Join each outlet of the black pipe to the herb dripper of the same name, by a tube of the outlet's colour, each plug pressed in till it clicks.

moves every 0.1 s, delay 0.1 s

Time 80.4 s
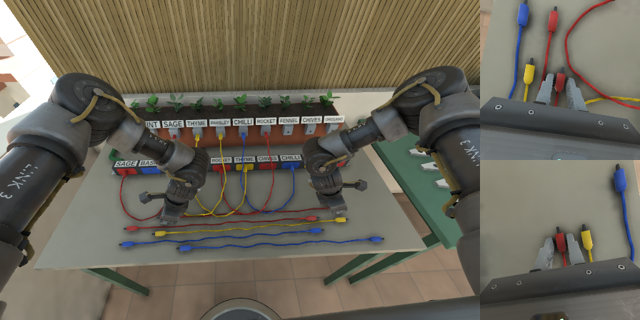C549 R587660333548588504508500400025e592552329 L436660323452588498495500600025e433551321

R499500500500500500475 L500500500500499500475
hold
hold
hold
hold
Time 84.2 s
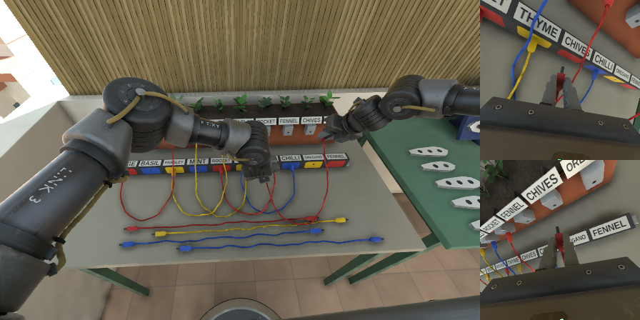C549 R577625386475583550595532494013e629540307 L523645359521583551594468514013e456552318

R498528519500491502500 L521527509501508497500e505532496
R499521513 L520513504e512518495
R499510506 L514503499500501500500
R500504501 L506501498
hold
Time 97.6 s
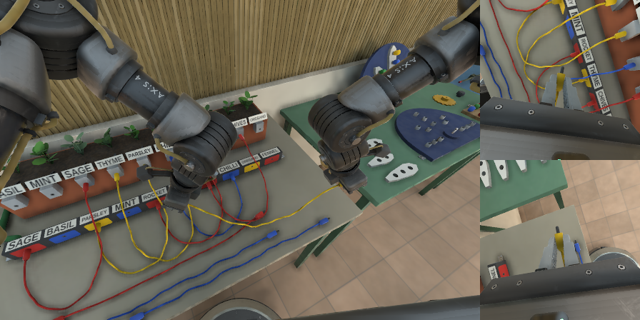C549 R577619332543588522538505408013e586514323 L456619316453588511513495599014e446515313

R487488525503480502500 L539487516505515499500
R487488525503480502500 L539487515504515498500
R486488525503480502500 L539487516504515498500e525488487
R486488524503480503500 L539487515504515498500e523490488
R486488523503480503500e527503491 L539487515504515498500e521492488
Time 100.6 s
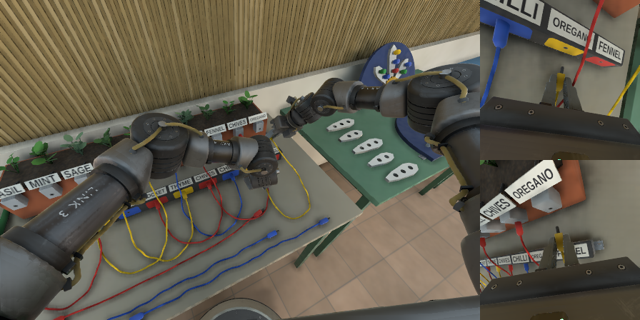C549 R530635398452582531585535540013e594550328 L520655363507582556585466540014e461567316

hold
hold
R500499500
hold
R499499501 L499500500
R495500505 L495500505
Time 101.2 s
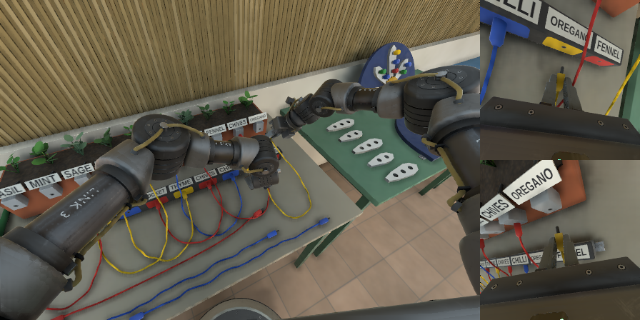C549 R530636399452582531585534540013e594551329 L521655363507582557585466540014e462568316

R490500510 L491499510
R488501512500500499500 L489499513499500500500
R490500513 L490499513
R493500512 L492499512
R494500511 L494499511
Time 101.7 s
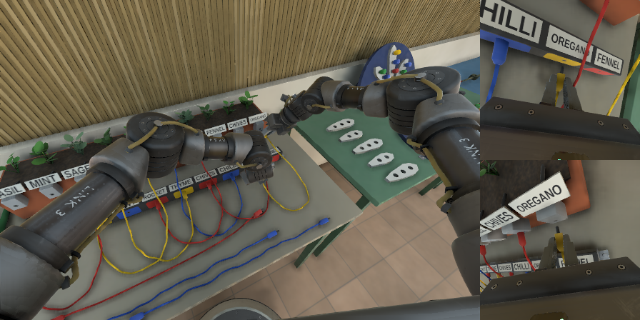C549 R526636403453583531585534540013e587552330 L517654367507583556585466540014e459567316

R495500510 L495500511
R495500511 L495500512
R494499512 L494500512
R494499513 L493500514
R494499513 L493500513
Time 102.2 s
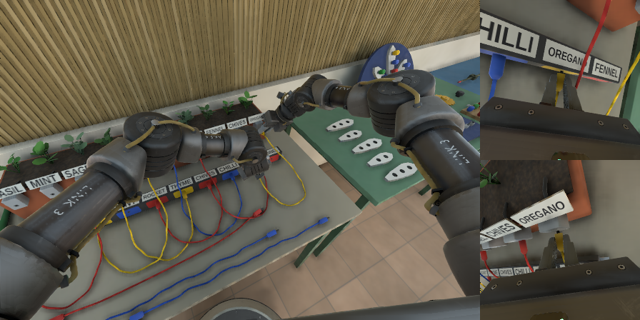C548 R523636408453583530585534540013e579555333 L515654372507583555585466540014e458567318

R494500515 L493501515502499500500
R493500514 L493501515
R494500511 L494501512
R496500507 L496501507
R498500503 L497500503
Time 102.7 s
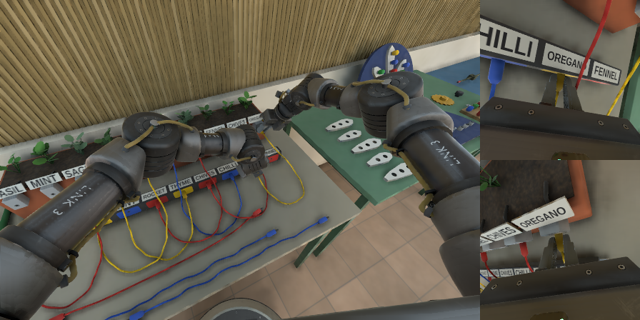C548 R522636410453584529585534540013e575556334 L513654374507583555585466540014e456568318

R499500501 L499500501
R499500499 L499500499
R500500498 L500500499
hold
hold
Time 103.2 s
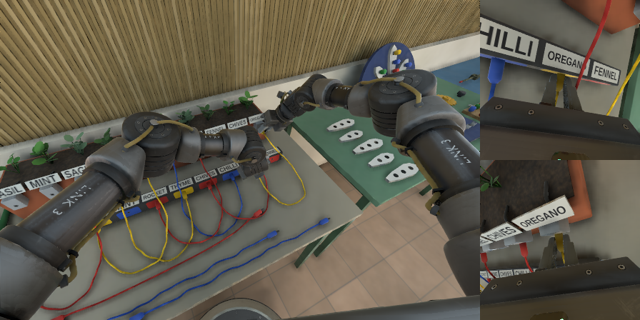C549 R523636408453583531585534540013e579554332 L514654373507583556585466540014e457567317

R500500499499500500516 L499500500500500500515
R500500500
hold
R499497500 L499498500
R502492498 L498493498
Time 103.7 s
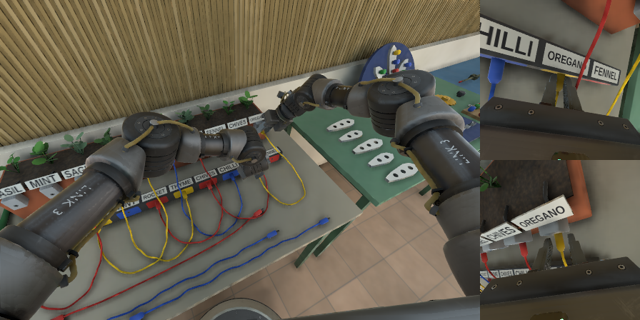C549 R524636409453583530585534539029e579554332 L514654373507583556585466540014e457567317

R506485494 L497484495
R515477485 L495470491
R523473475 L493461488e489470505
R530478466 L487455487
R532487460e552479480 L481457486
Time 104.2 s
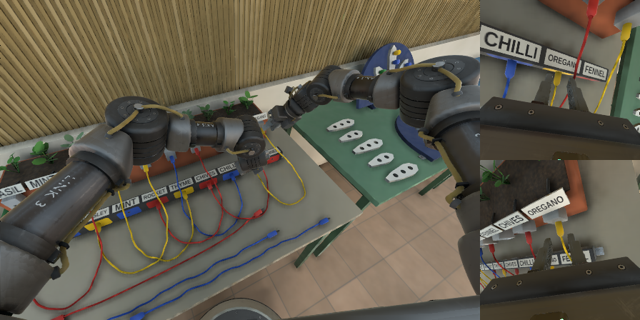C549 R530627402453583531586534539029e590547330 L512642369507582556585465540029e454560319

R532495457 L470466488
R529497460500499500500 L463477490
R522499468 L466488494
R515500479 L475496497
R508501489 L488500499
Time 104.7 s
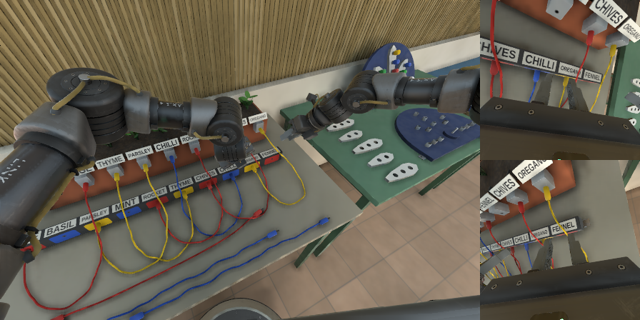C549 R544624384453583531585534540029e613540320 L498629365507582556585465540029e438548321

hold
hold
hold
hold
B499500504
B495500515
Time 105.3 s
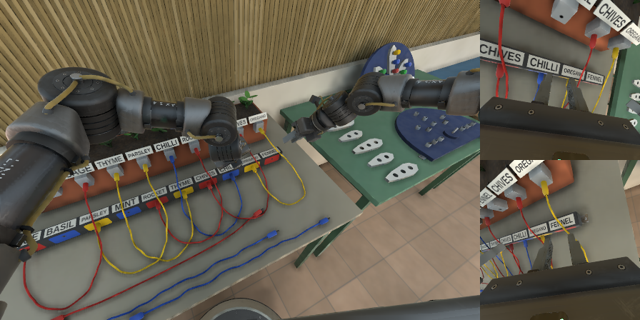C549 R545625382453583530585534540029e616540318 L496629364507583556585466540029e435548321

B489500532
R497499499 L497499499 B484499549
B480499563
R496498499 L496499498500499500500 B477498571
R498499500 L498500499 B476498573
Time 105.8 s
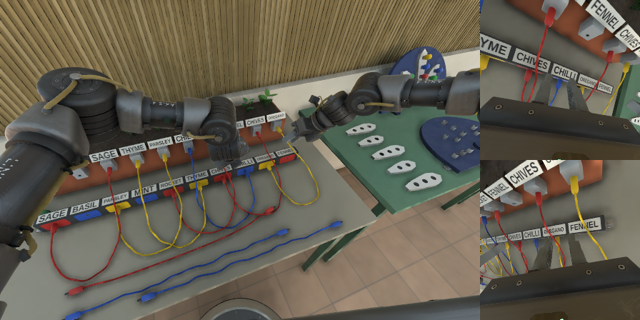C549 R545625382453583530585534540029e615540318 L495629364507583556585466540029e434548320

B477498571
B479499564
B481499555
R501500500 L501500500 B486499541
B492500523
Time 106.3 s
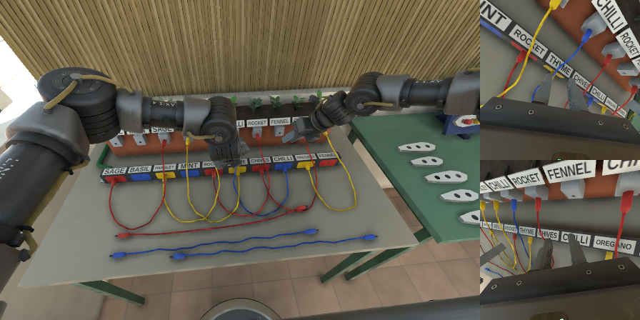C549 R545625382453583530585534540029e615540318 L495629364506583556585466541029e435548321

R503501500 L503500501
R504502501 L504501502500501500500
L503501501
hold
hold
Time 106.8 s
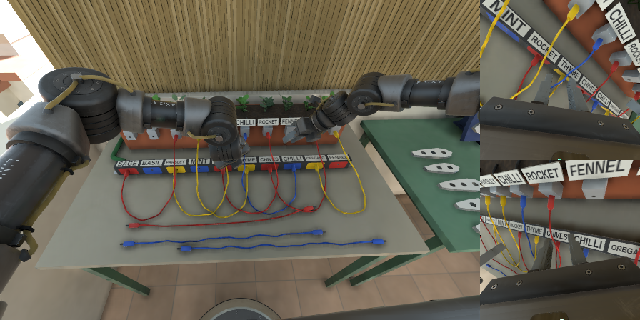C549 R545625382453583530585534540029e615540317 L496629364507583556585466540029e434548320

hold
hold
hold
R501500497500503500496 L497500498500499500496
R501500493501506499500 L493500495500497501500
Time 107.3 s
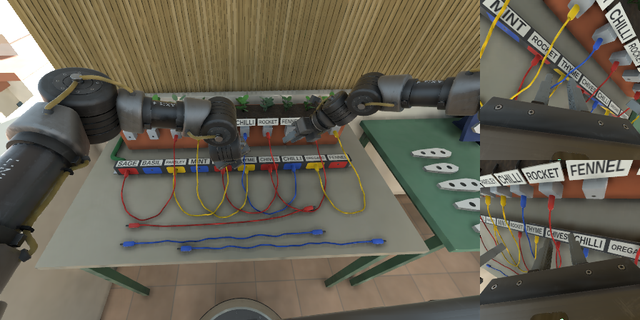C549 R545625382453583530585534540029e615540318 L496629364507583556585466540029e435548321

R502501487501511498500 L487500490499495501500
R503502482501515497500 L483500486499493502500e504489500
R504503479500518497500 L478500483499490503500e505480498
R504503477500519497500 L475501480498489503500e511475498
R505504477500520497500 L471501478498488503500e511474497
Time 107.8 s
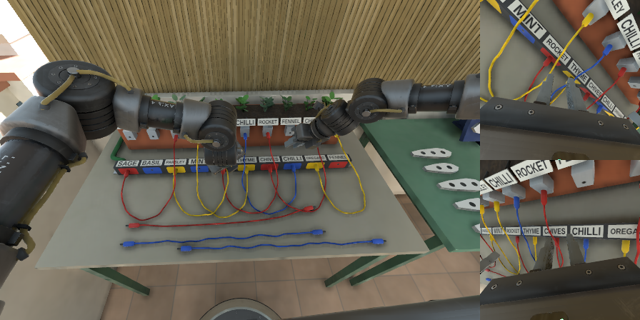C549 R546625375463584540593530522025e618540316 L489629359500583555582468548025e436544320

R504504477501520496500 L470501478498487503500e514472496
R504504476500520496500 L470501477497487503500e514474495
R504503476500519496500 L470501477497487503500e512478495
R505503476499520496500 L470501476497487503500e510481495
R505503476499520496500 L470501477497487503500
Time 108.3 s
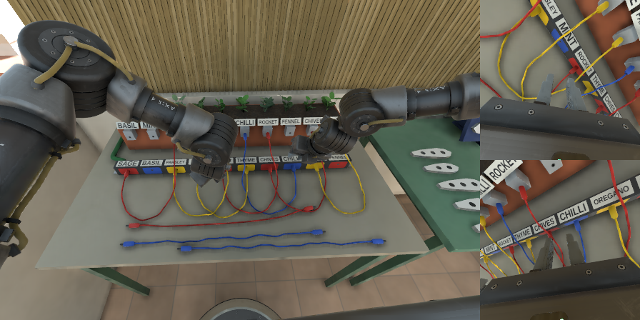C549 R549627365481585549596526493025e614537318 L476630349486585551572473564025e441532318

R505504476499520497500 L471502477497487503500e502492498
R505504475499520497500 L471502476496487503500e504489497
R505504475498520496500 L471501476496487503500e503489497
R505503474498520496500 L471500476497487502500e497493498
R505504474497520496500 L471501475497487502500
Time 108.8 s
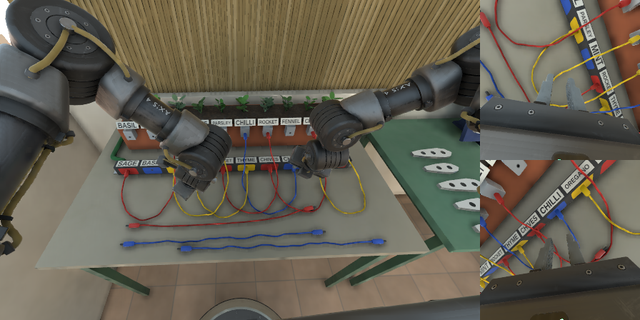C549 R551629352505586551589520458025e596532326 L460631336470586541555481581025e443526317

R504504474497520497500e451488508 L471501476496487502500
R504504474497521497500e449485505 L472501476496488502500
R505504473498521497500e452490503 L472502476496488502500
R505505473497520497500e460498501 L471502475496487502500
R505506474497520497500e467498501 L472502476496487501500
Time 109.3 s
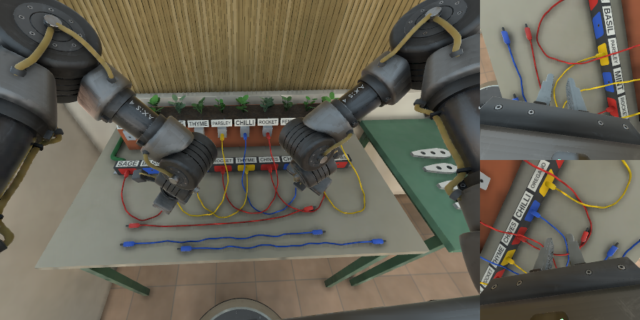C549 R553631340523587543573514433025e572527329 L448632325461587530539486591025e437526317

R505508474497520497500e467497500 L473504475496487501500
R504509474497520498500e472502499 L474507476496487501500
R503510474497520498500 L473511476496487501500
R503512475496520499500 L475514477496487501500
R503514476496520499500 L477517479496488501500
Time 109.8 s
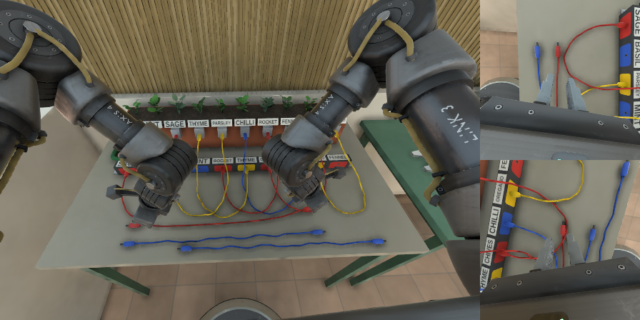C549 R556635326541587527543508410025e558527330 L433634312454588513516494599025e428528318

R503515477496520499500 L479518481497488501500
R502515478496519499500 L482518484497490500500
R501515480497517500500 L485517486498492500500
R501514483498512500500 L490513490
R502513486498508500500 L494509493499498500500
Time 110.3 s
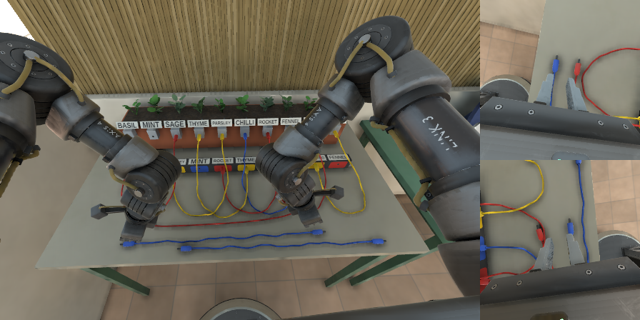C549 R557642315547588507512502401025e557535331 L423643303452588500497499600025e419537318

R502509491499504500500 L497504497
hold
hold
hold
R504503500 L496503500
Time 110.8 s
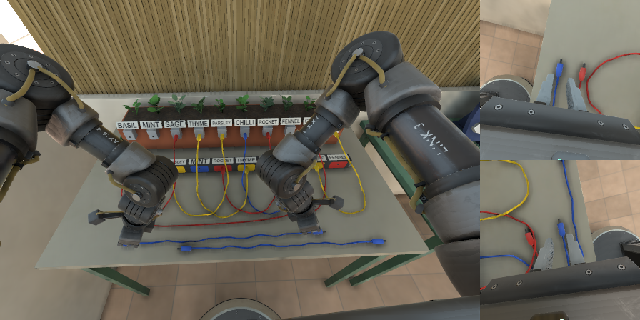C549 R557646311548588502504500400025e557539332 L421645302452588498495500600025e418539318

R509508499500499500500 L491508499
R515517499500498500500 L486517499500499500500
R517523500e508519502 L483523499e488519499
R514525500500499500500e505521502 L486526499500499500500e492521499
R508523500500499500500e503521501 L492524500
